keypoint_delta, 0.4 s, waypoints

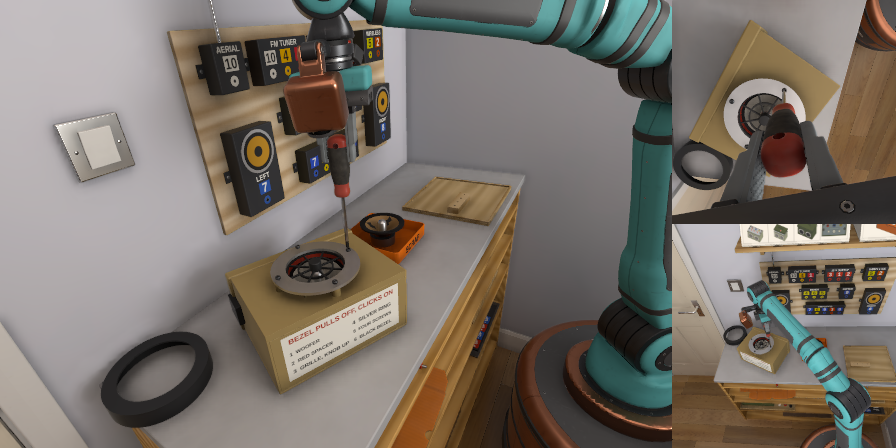R -12 159 544, 0 100 0, 98 0 -22, 30. Camera 1301, -5 46 89, 99 10 0

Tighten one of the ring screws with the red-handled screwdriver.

R500506500512500471488500529
